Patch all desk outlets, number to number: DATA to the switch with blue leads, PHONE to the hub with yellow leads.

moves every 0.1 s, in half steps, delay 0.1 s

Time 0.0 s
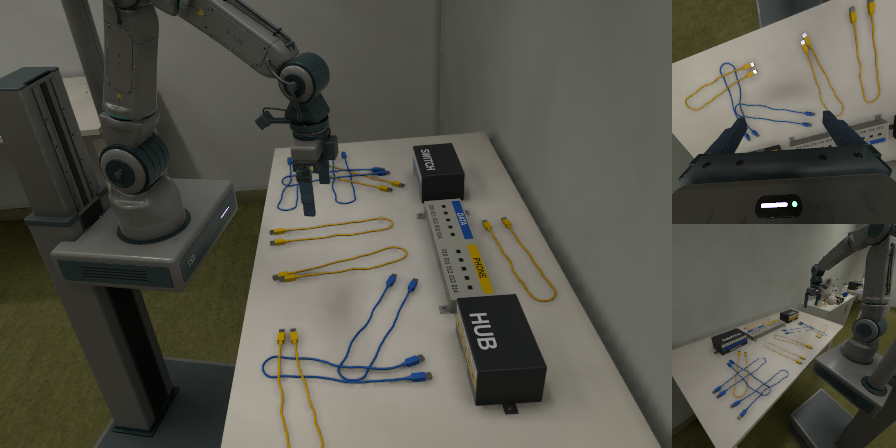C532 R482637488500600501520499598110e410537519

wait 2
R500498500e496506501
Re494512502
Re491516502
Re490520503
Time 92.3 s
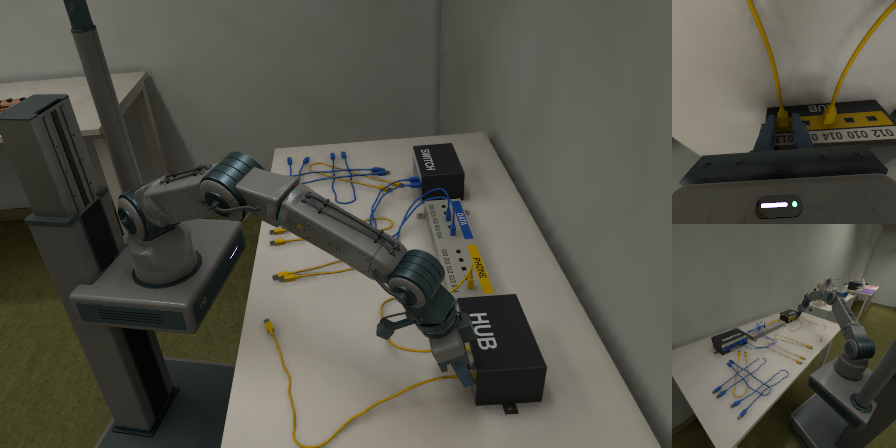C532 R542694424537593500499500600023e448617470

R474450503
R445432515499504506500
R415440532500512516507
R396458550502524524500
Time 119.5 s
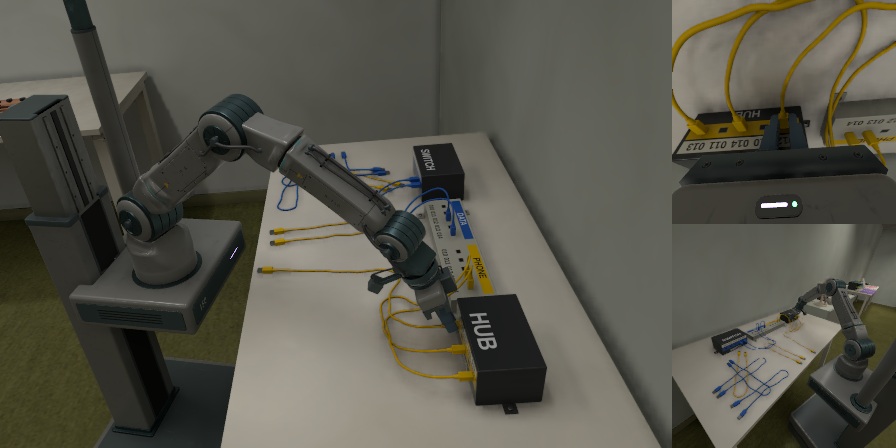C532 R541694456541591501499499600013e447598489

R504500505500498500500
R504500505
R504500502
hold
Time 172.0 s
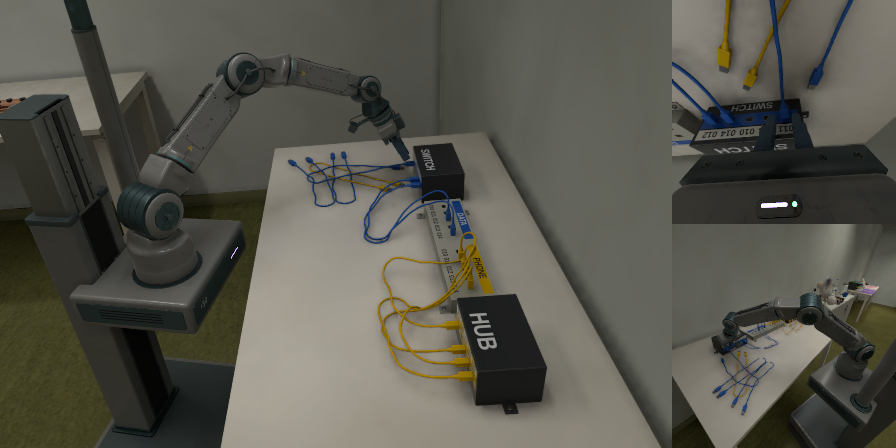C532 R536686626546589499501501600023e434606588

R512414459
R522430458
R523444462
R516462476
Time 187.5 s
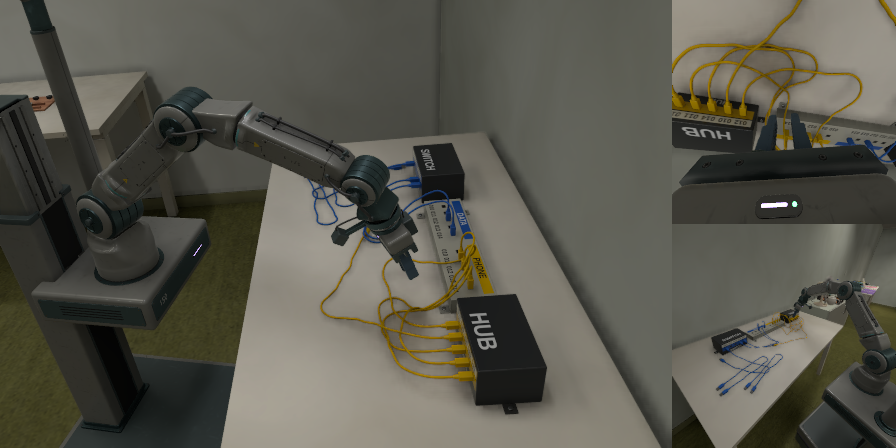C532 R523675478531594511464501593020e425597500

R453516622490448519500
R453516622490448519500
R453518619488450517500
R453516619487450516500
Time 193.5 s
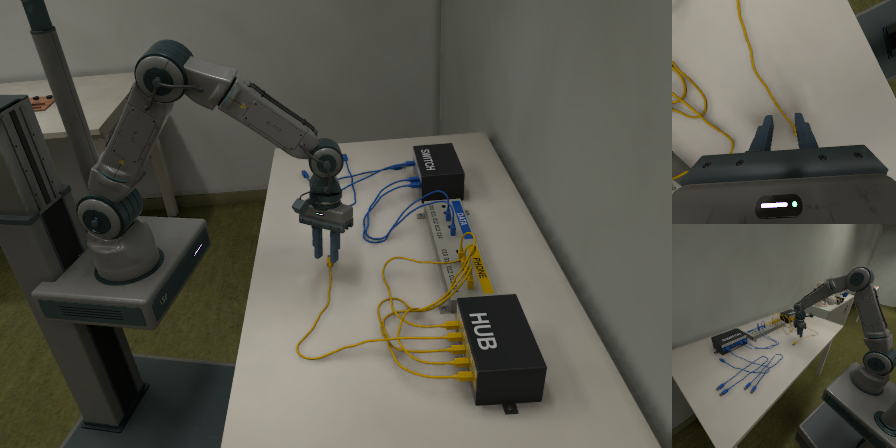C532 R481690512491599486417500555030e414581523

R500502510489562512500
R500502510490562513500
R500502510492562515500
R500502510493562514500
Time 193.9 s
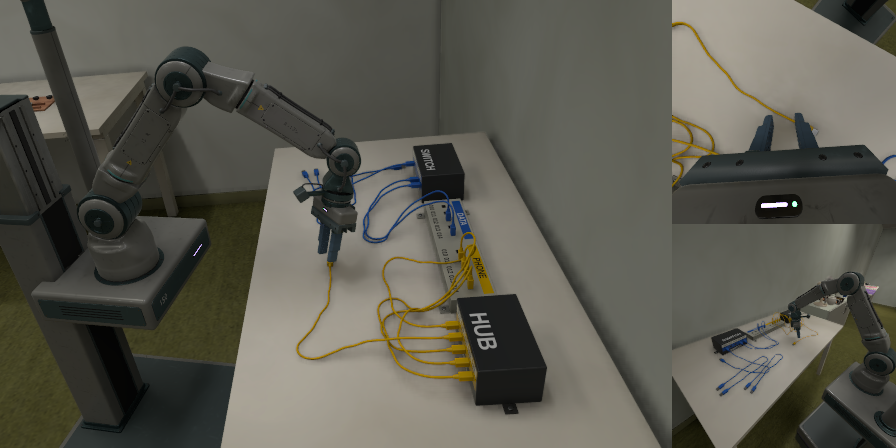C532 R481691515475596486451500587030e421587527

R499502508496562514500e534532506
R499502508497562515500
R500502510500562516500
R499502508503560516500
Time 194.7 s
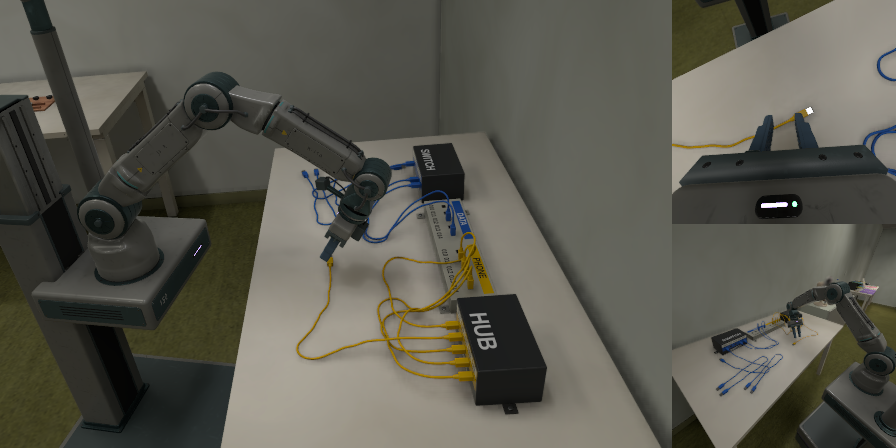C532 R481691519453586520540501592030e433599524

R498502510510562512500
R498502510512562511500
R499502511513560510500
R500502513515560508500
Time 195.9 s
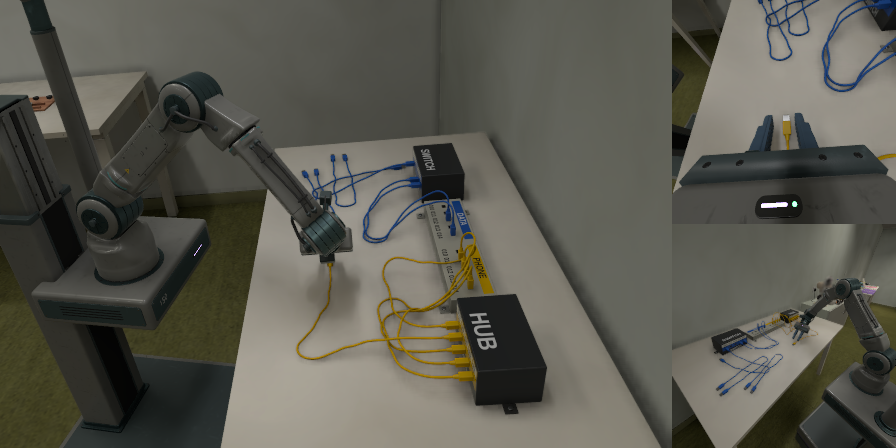C532 R481693526497567574600501504030e425593512

hold
R503522500500502500500
R503540500500506500500
R503542500
R500530500
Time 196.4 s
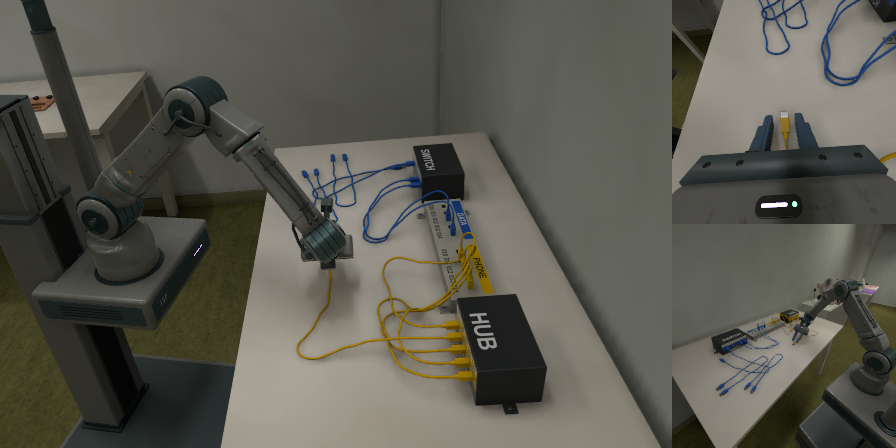C532 R481698526498567574600501502030e427595511

R502518499
R500510500
hold
R500502500500500500470
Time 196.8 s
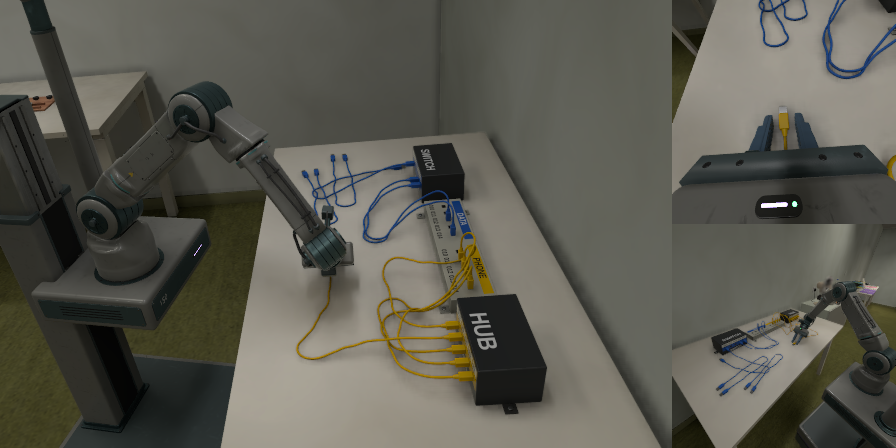C532 R482702526499567574600500502030e429598510

hold
hold
hold
R500496500
R507468499497496500500
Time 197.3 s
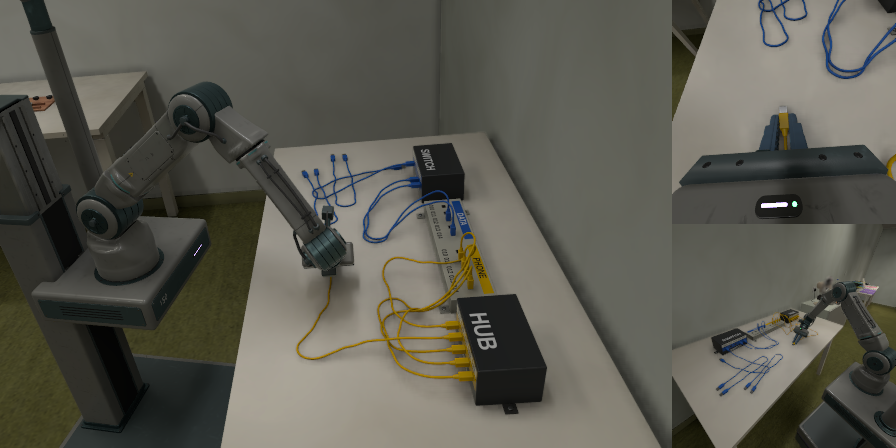C532 R482702526499567574600500502013e429598510

R519434497492490499500
R537412495476476496500
R553406492462464495500
R566416492457458492500
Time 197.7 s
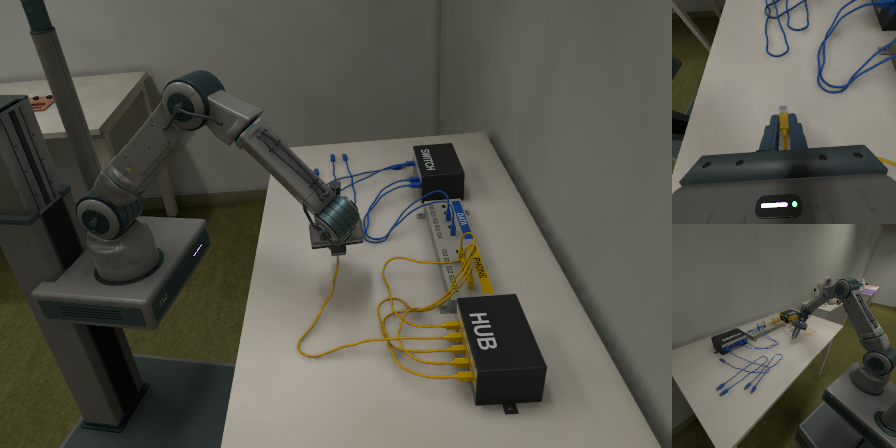C532 R487687525491575565599499514013e426593514

R573432491457458489500
R578452490459458485500
R579464492459456482500
R579474492461456478500
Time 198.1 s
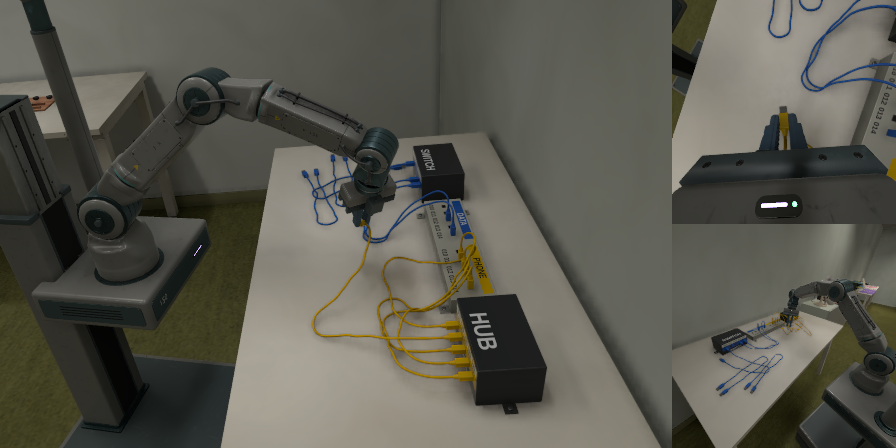C532 R503674523483593534589500545013e430595524

R577478493464456475500
R575480493466456471500
R572480492469456469500
R569480492471456465500
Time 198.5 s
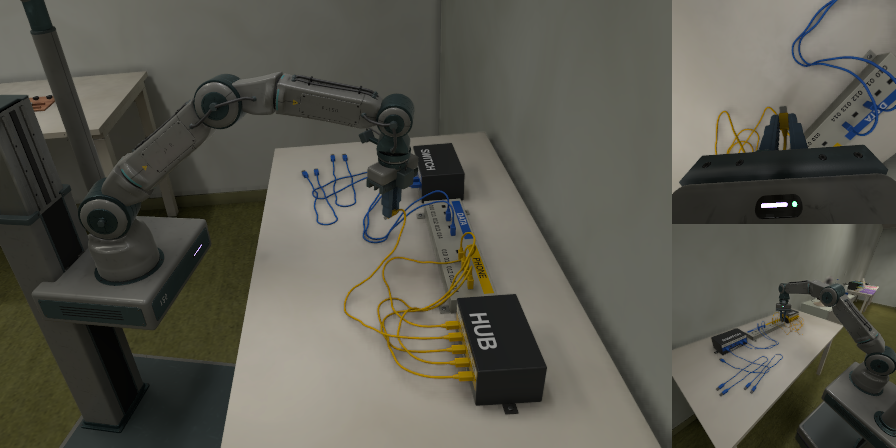C532 R520669522496600504570500572013e435601532

R570482491474456462500
R570482491477456462500
R572484490481456461500
R574490488484456459500
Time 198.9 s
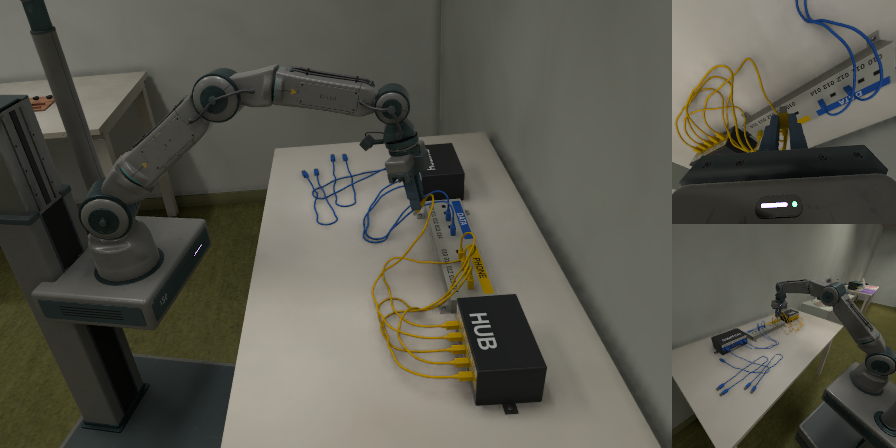C532 R535665520524596488543500590013e433599536

R574498486487456456500
R569528487491456455500
R559558487494458458500
R538578489497468468500
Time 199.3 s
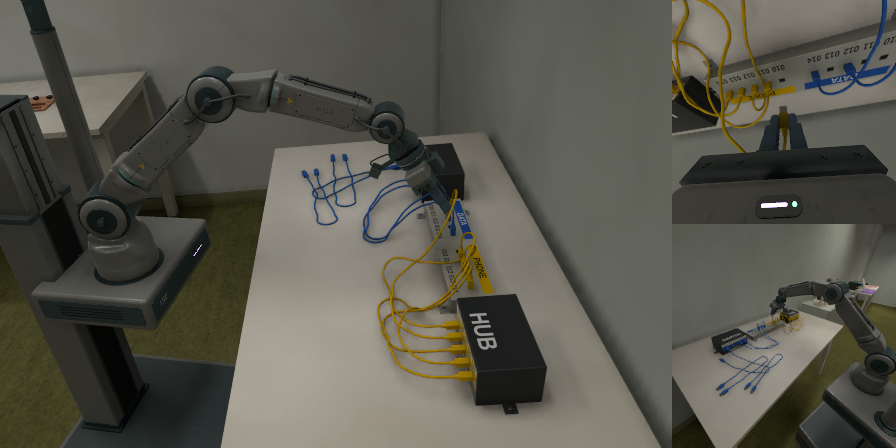C532 R550668518556582493512500599013e432597532

R513582494499482480500
R502570499502492490500
R498550501
R499526498500500500500
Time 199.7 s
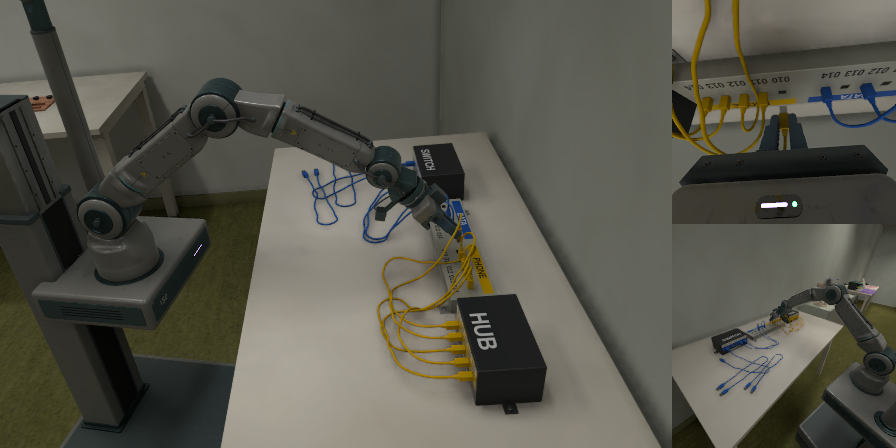C532 R554683517567574500500500600013e434601523

hold
hold
hold
hold
R498508501498500501500
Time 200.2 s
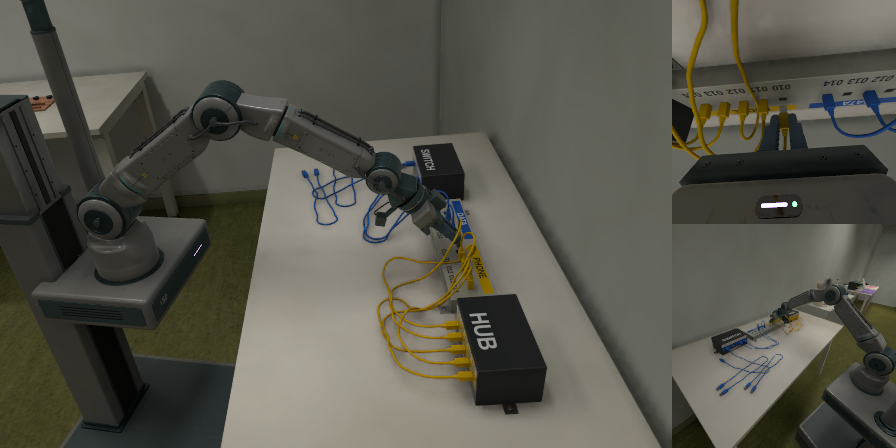C532 R554685517567574500500500600013e435602522

R498514501497500500500
R498518501
R499518498
R500524500498500501500
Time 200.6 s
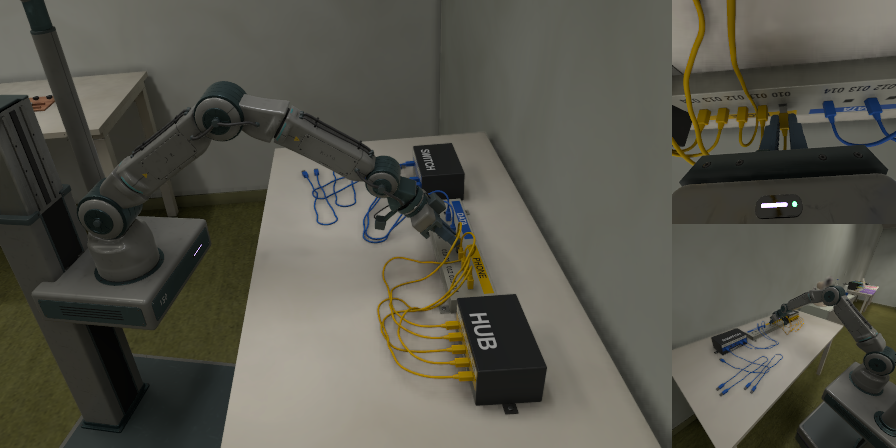C532 R554688517567574499500501600013e436603523

R500526500500498503500
R498524501
R498518501501500504500
hold
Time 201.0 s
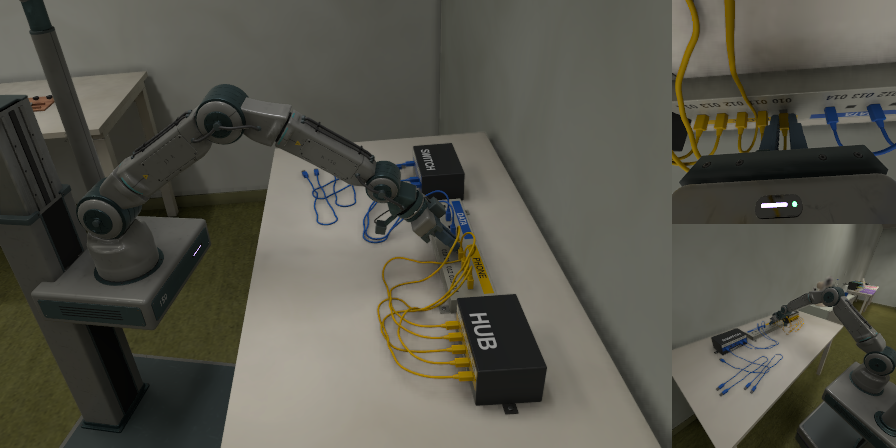C532 R554690517567574499499502600013e437605522

hold
R499526498
R499536498
R499542498
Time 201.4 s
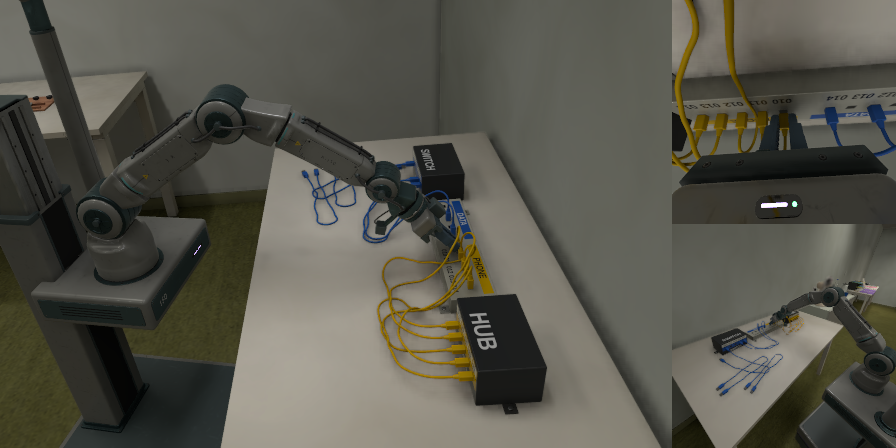C532 R554691517568574499499502600013e437605523

R499550498500500510500
R499556498
R499558498500500513500
hold
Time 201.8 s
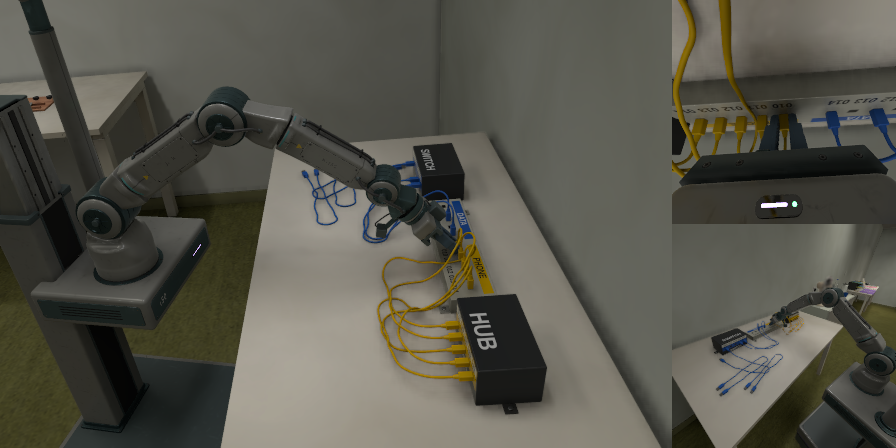C532 R554692517568573499499502600013e438606522

R497548500
R496526501499500506500
R496506501500500503500
R496500501500500503500
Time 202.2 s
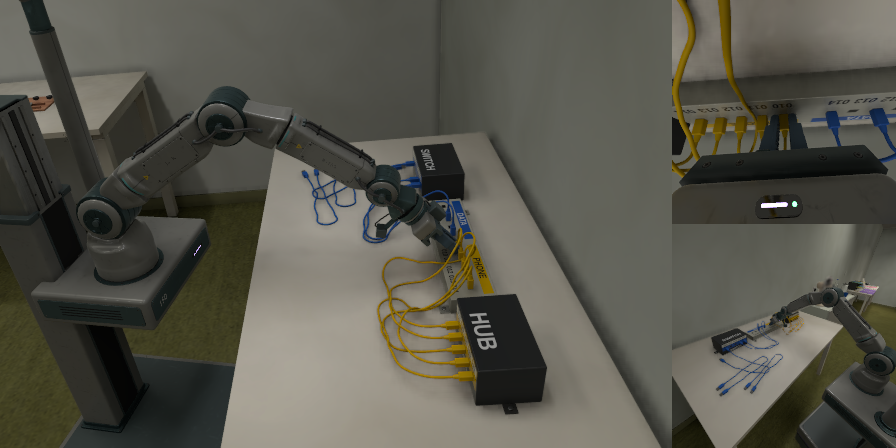C532 R554692517568573499499502600013e438606522

hold
hold
R500498500500500500500
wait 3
R497498500500500500510
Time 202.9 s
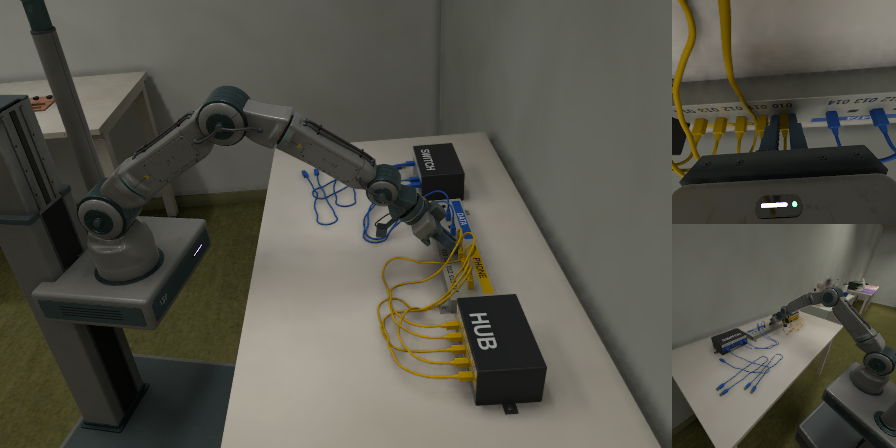C532 R554692517568574499499502600013e437605522

hold
R500500500
hold
R492494499
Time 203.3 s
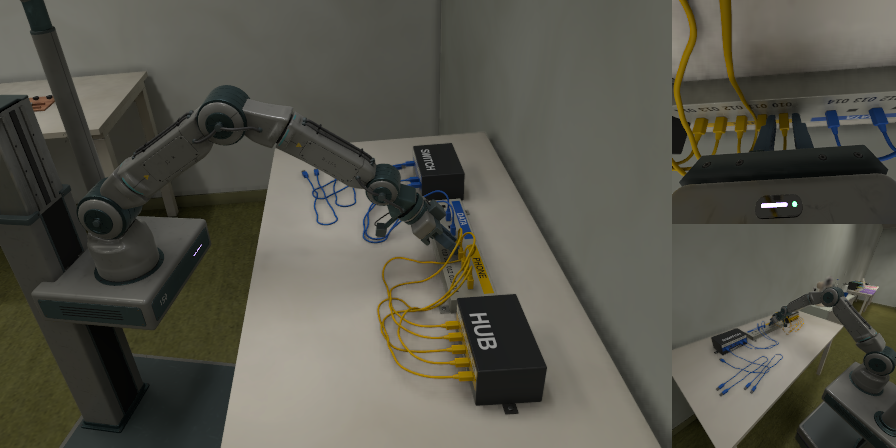C532 R554692517568574499499502600023e437605522

R469468500
R451440504500498500500
R446414513500492503500
R446408532499484506505
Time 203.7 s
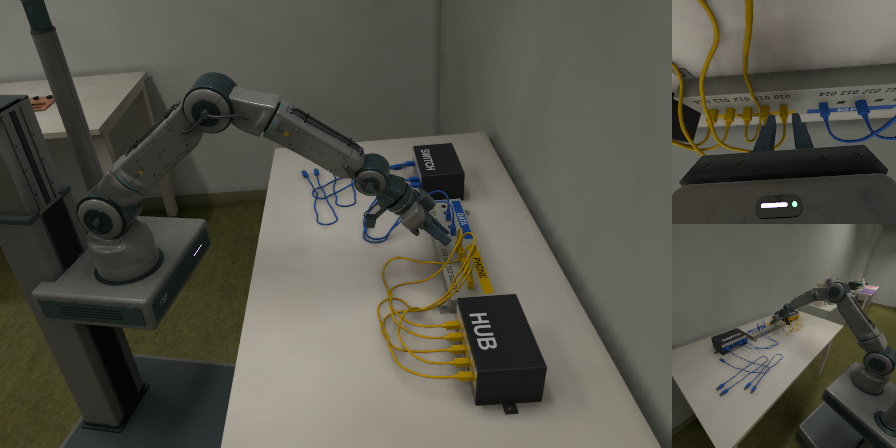C532 R547683517568574500498502600023e432598522

R445422559499476506500
R444448586501470507500
R440480599499464508500
R438502606499462508500
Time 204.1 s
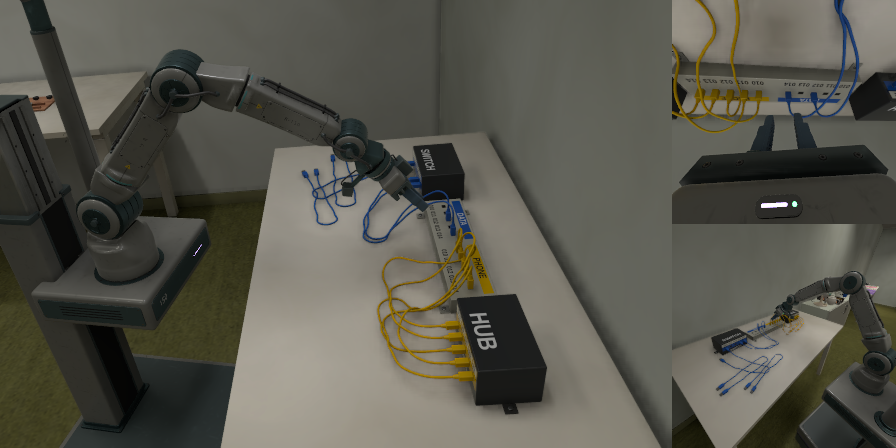C532 R535668532563576512479502598028e419586521

R436512608499460508500
R436514608496458508500
R436514608496456508500
R436514608496456508500
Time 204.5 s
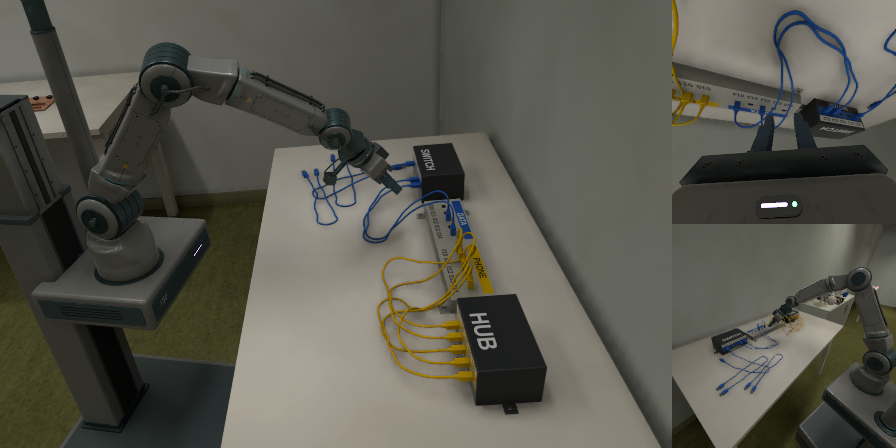C532 R521671555553580528451502587028e414582520

R436514605496454508500
R435514606495454509500
R438514606494454508500
R436514608492454506500
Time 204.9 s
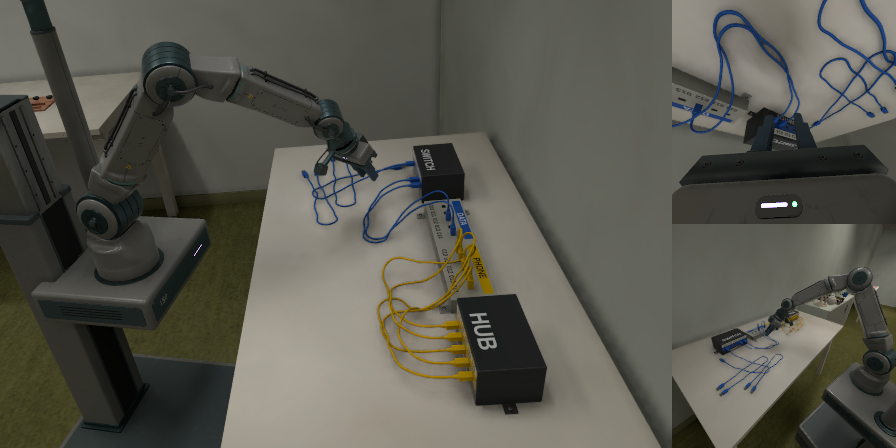C532 R507673578536584540424501565028e414582521

R436514605494454505500
R436512605494456505500
R438512606494458505500
R436512608493458504500
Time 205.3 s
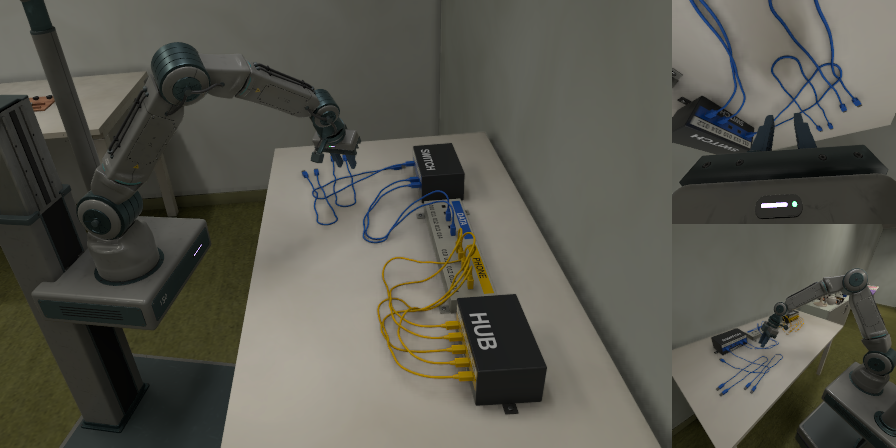C532 R493676601518587545407501537028e418584527

R436514608491460502500
R438518606491462502500
R439528602494464502500
R445540590496468501500
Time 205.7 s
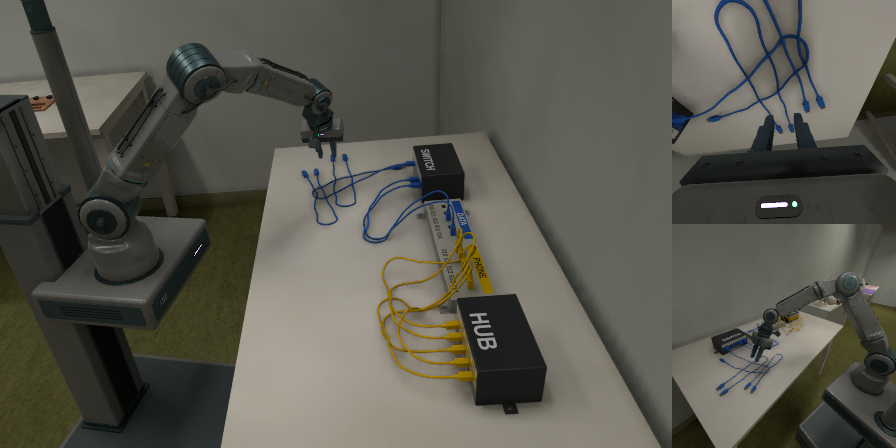C532 R479680624503590543400500507028e423588538

R458550571494476499500
R468554552497482500500
R480548532500490500500
R490534516
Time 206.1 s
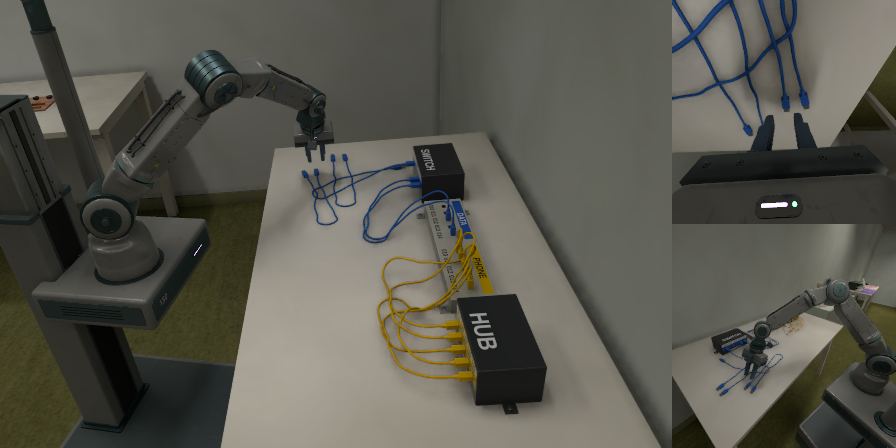C532 R470691639496592540400500490028e428595550

R495516507
hold
hold
hold
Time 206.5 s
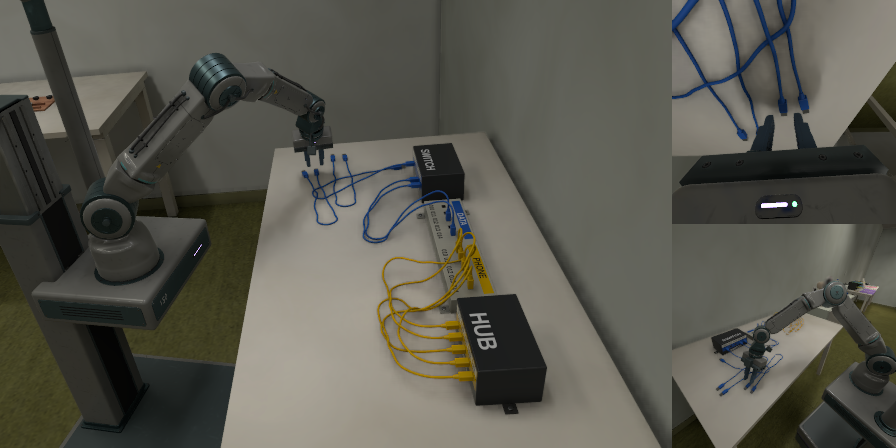C532 R469694640496592540401500490028e430598552

R500498500
hold
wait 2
R501520504500498500500
R503538510
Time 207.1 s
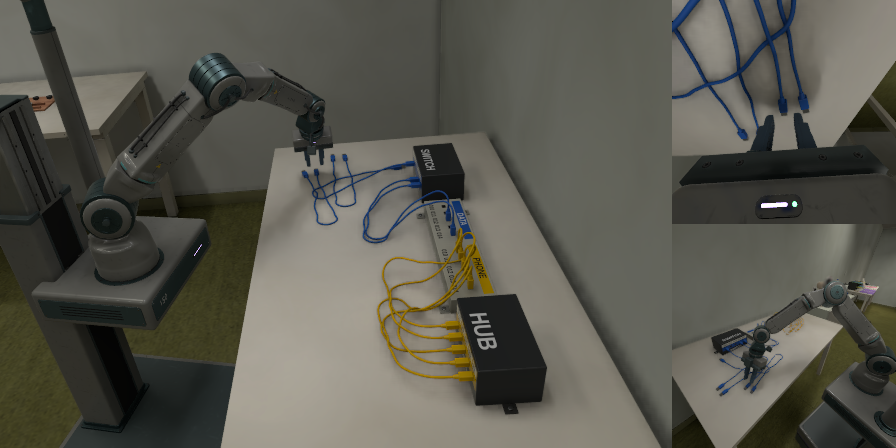C532 R469694640496591540401500490028e430598552

R504540507
R500528503
R499518498
R500512500
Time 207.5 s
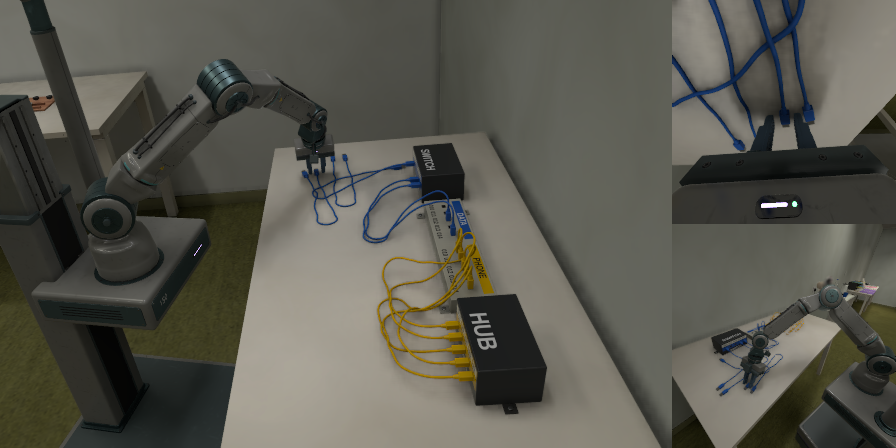C532 R470702642496591540401500489028e432602554

hold
R499502498500500500472
hold
hold
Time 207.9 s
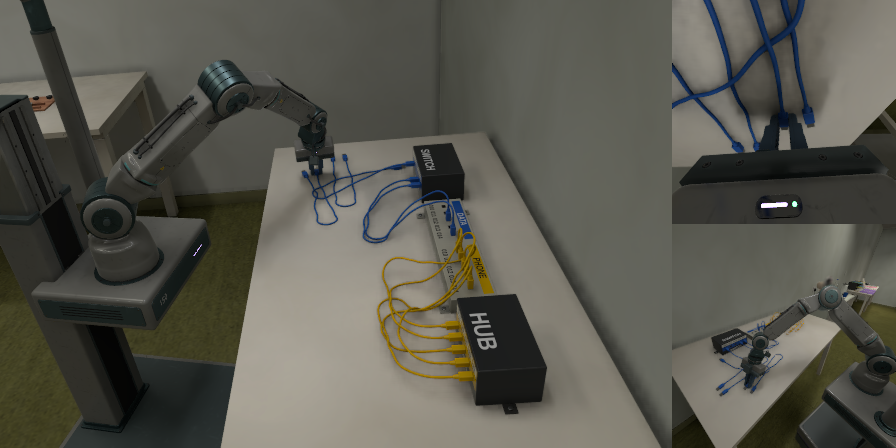C532 R470702641496591540401500489013e433602554

hold
R502498499
R509472495498504501500
R519438489500510500500
R533416478500528500500
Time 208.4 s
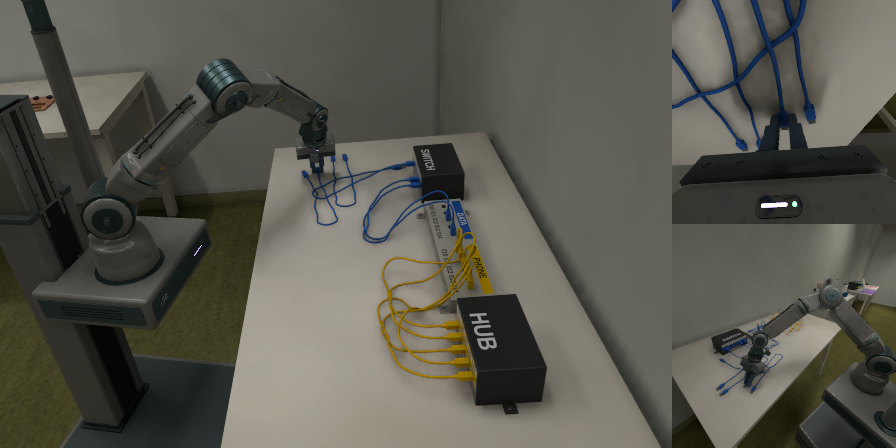C532 R471699641496592540400500491013e432601553

R550416466500548500500
R565434462500558500500
R572458458502560499500
R574476457502562499500
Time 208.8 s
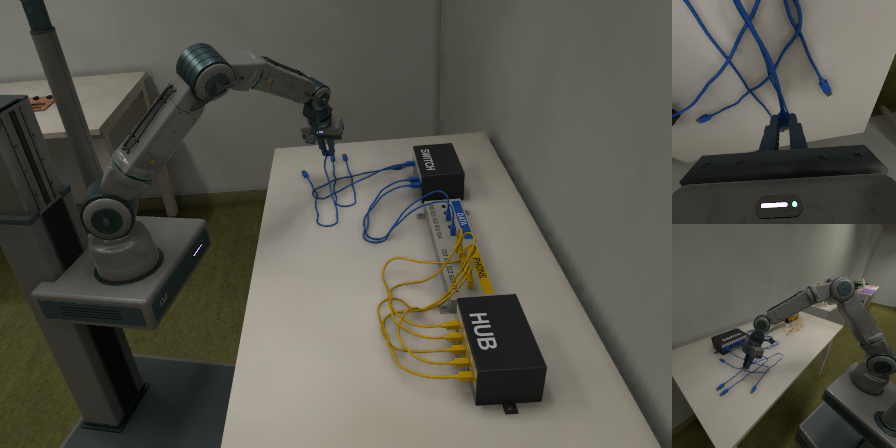C532 R483683634510592539403500526013e424592551

R572484458500562500500
R572488461499562498500
R573492463499562498500
R574490464500562497500
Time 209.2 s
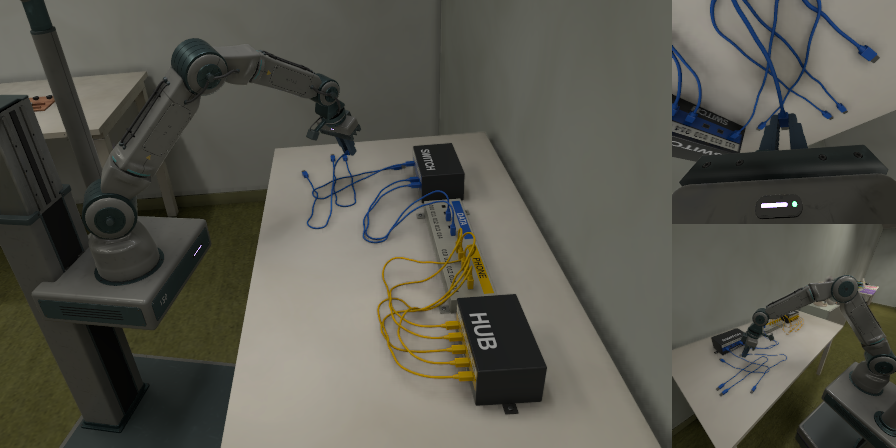C532 R499680625527592530426500567013e421590555

R576490466502562499500
R580490465500562500500
R586492463499560498500
R590508462499560498500
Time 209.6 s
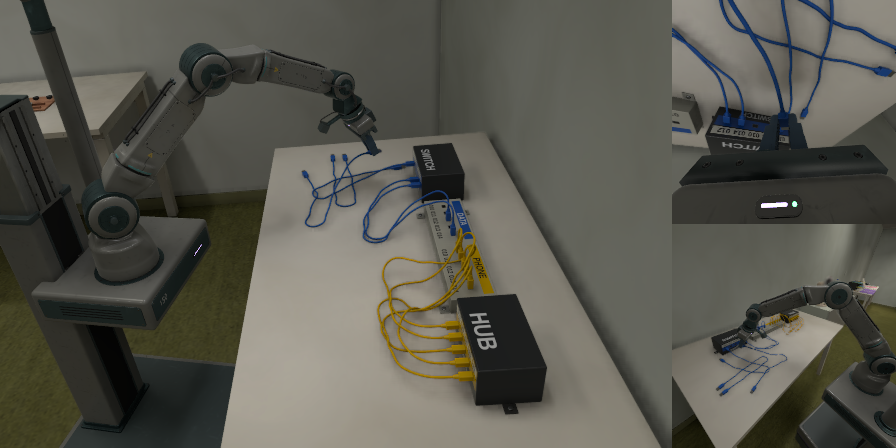C532 R516678617537592515463499593013e422594564

R587526461500556497500
R564552473500538497500
R535566486502520499500
R512562495500508500500
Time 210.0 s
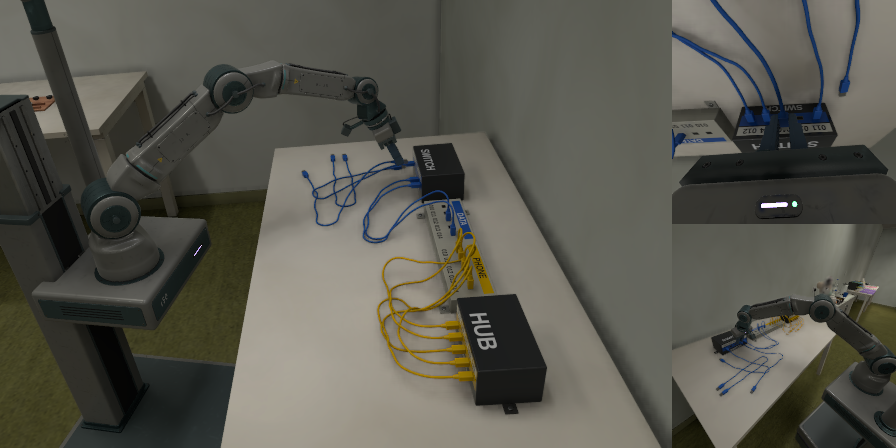C532 R531686610540591502497500600013e430608571

R503546497
R500524500
hold
hold
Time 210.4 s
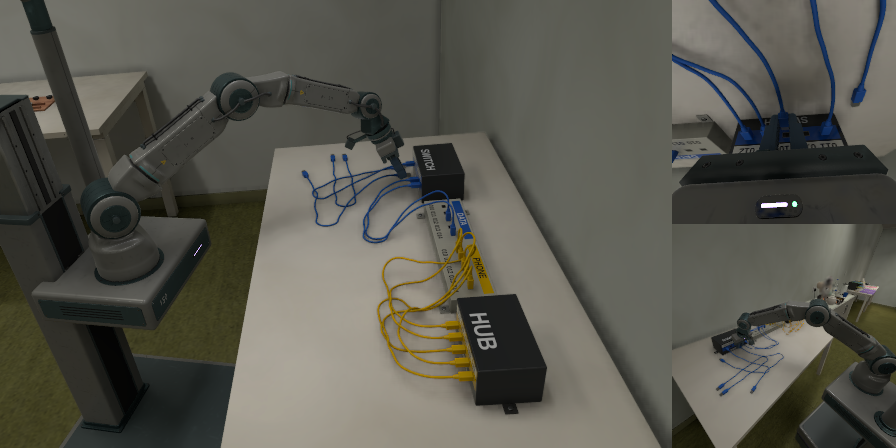C532 R532694610540592500499500600013e433614573

hold
hold
R508498501502500493500
R517496502503500487500
R518498500500500490500
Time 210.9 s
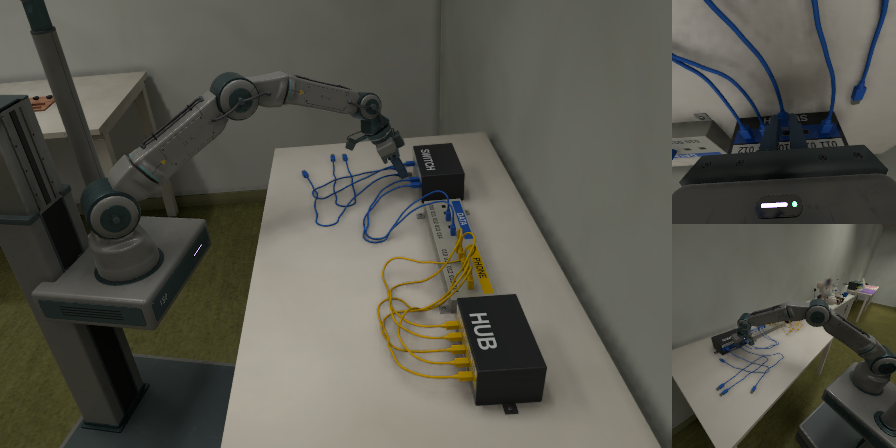C532 R534694610543590501499499600013e432614573

R520498499
R522500498500500497500
R522500498
R516498497500500497500
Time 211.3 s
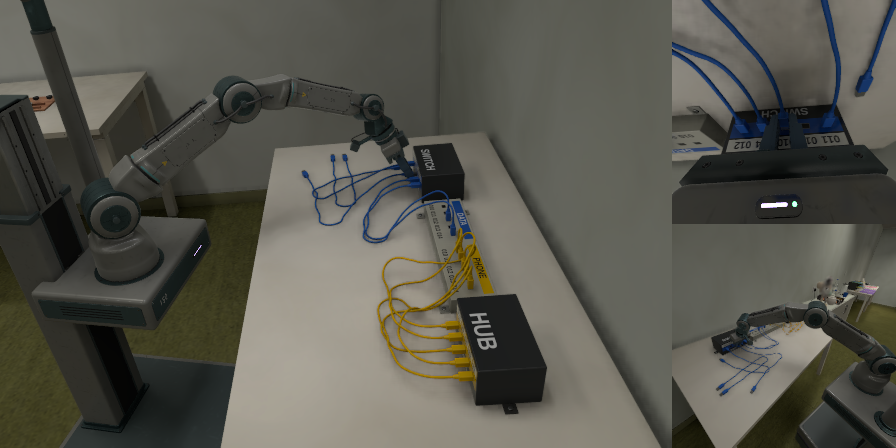C532 R538694610546589501498499600013e434616574

hold
hold
R514500498501500494500
R523500496
R529500497501500492500
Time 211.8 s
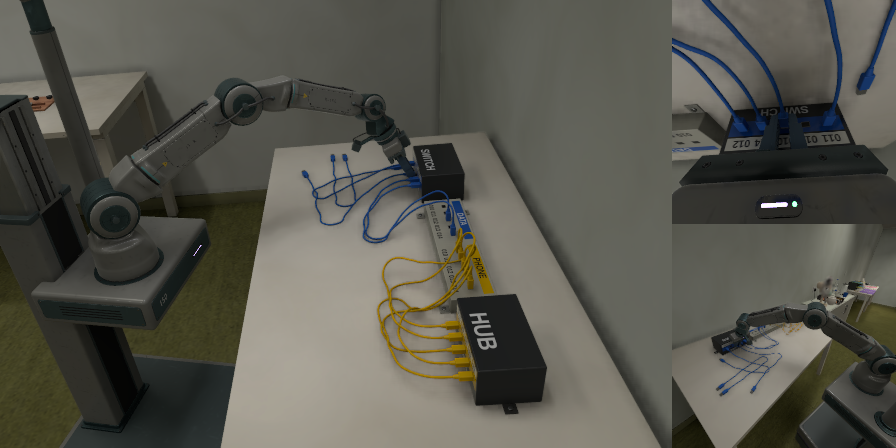C532 R539694610547588501498500600013e434617574

R535500495
R539500494501500492500
R536500493501500492500
R538500492
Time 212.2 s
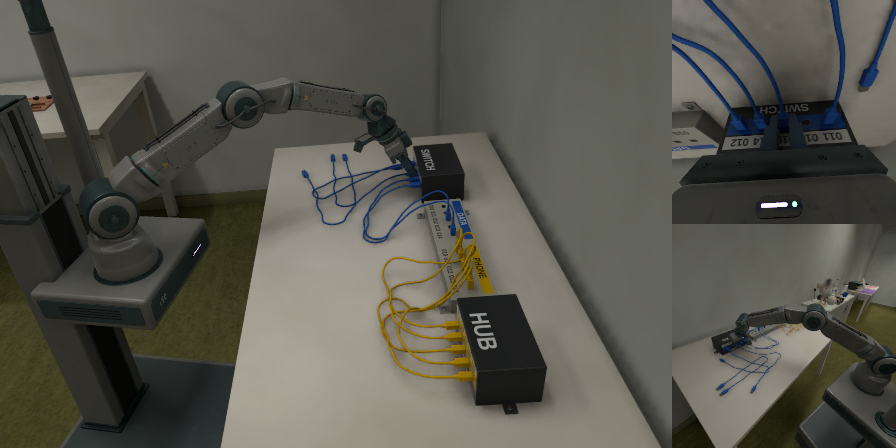C532 R540694610547588501499500600013e435620574

R533500493
R519498495501498494500
R503498497502500499500
R500498497500500500500
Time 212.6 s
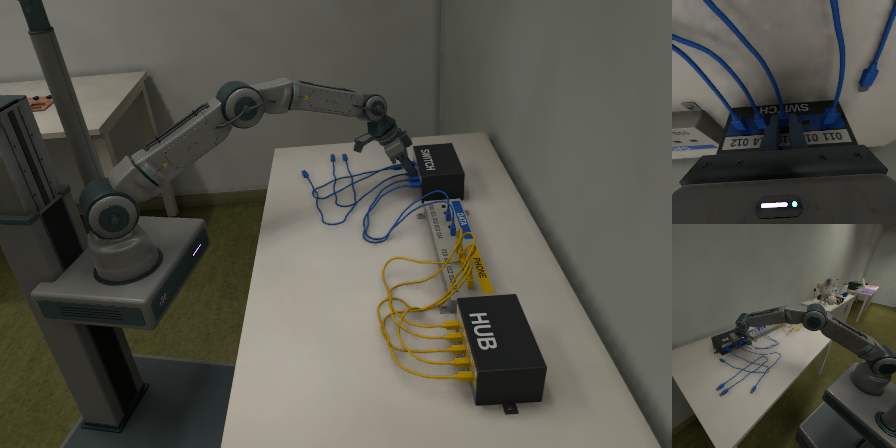C532 R540694610547588501498500600013e435619574

hold
R502498496
hold
R502500499500500500500
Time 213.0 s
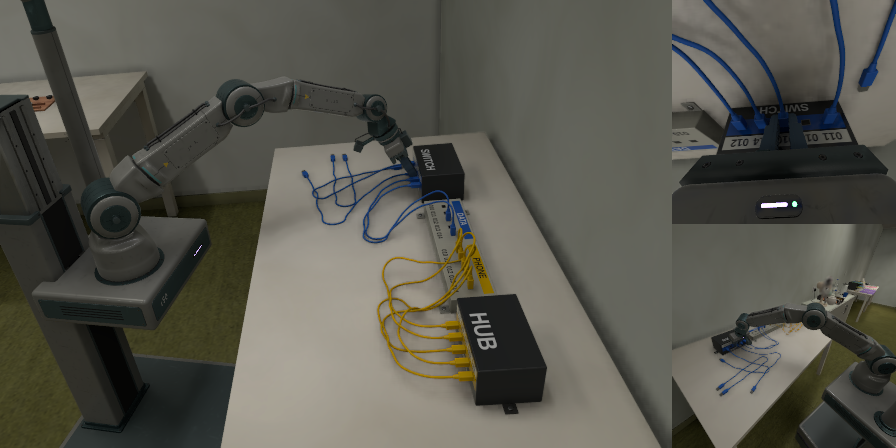C532 R540694610547588501499499600013e435618574

R500500497
hold
hold
R500500500 B500500500
R500500500500500500500
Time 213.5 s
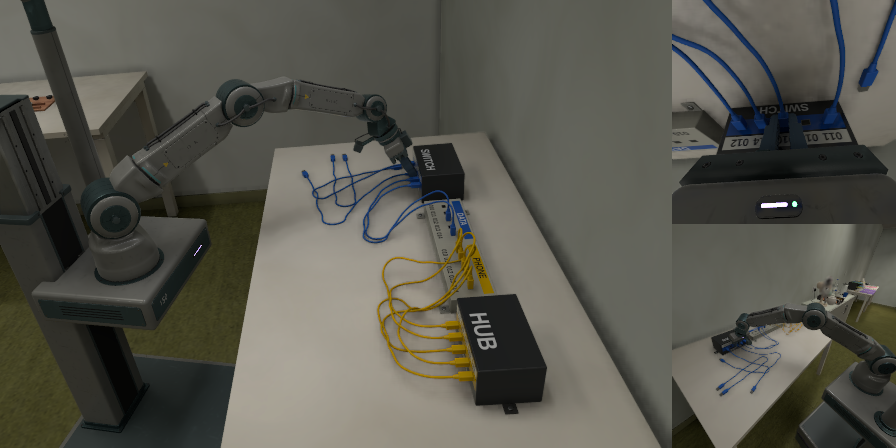C532 R540694610548588501499499600013e435618574

hold
hold
R499500498500500500510
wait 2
R486480499
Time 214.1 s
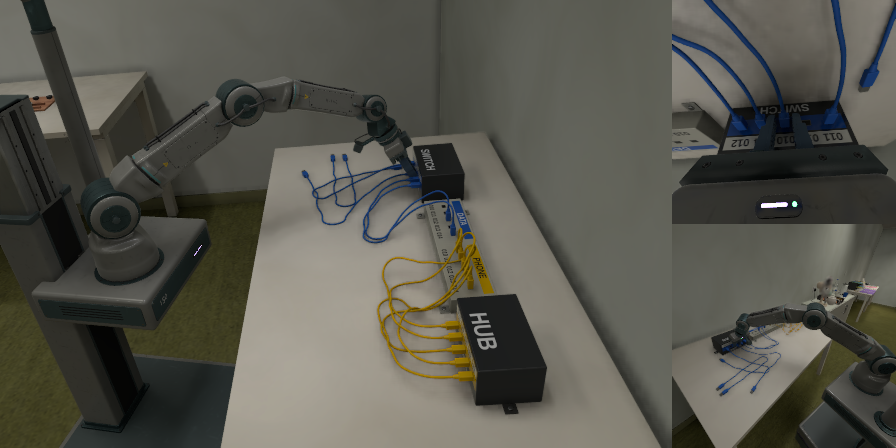C532 R540694610548588501499499600023e435618574

R463450497
R444430495501508504500
R437430496500522510505
R442450496501538517500
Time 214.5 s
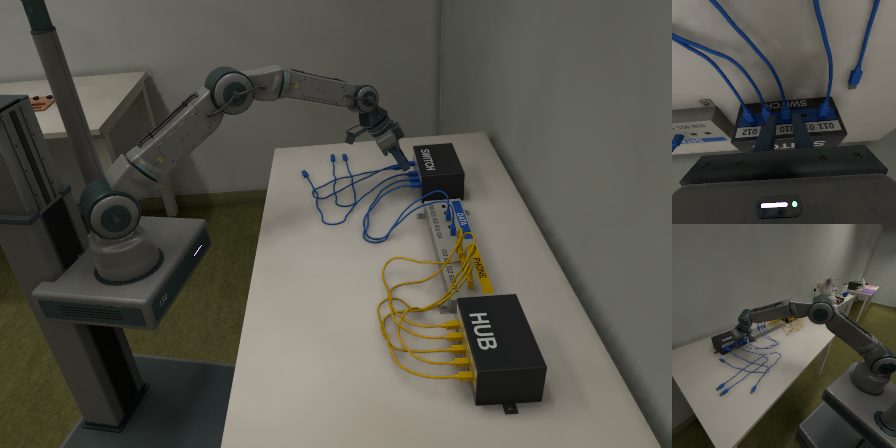C532 R533685609547588501501499600023e429608573

R448470497504550523500
R455486496508556525500
R459494500509560524500
R461496503511560522500
